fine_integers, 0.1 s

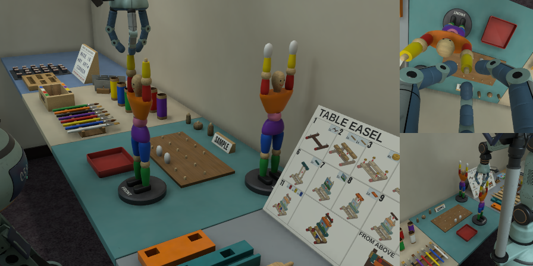R 357 36 391, -1 -1 -100, -10 99 -1, 28, tips 0 -22 146, 19 11 147, -19 11 147. Base. Camera 318 -963 593, 20 90 -40, 98 -20 2
35698,3583,39146,1618,-31288,94,2806,0,-2226,14641,1905,1069,14690,-1887,1126,14692,0,0,0

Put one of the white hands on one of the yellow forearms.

35696,3584,40146,1621,-31279,94,2830,0,-2287,14648,1910,1085,14686,-1893,1143,14688,-2,-19,0
